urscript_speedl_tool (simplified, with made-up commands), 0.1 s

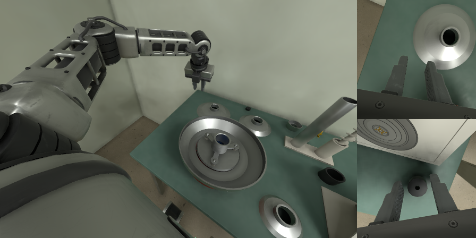R 736 469 -288, 2 99 14, 99 0 -11, 40. L 99 300 516, 15 94 31, 91 0 -42, 27. Base. Head 35 45. Camera 489, 0 71 71, 100 0 0

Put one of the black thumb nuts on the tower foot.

right: speedl(in_tool([0.002, -0.005, 0.003, 0.00, 0.00, 0.00]), a=5)
right: rq_move(162)
left: speedl(in_tool([0.000, 0.000, 0.000, 0.00, 0.00, 0.00]), a=5)
left: rq_move(192)
set_base([0.000, 0.000, 0.00])
set_head([0.00, 0.00])
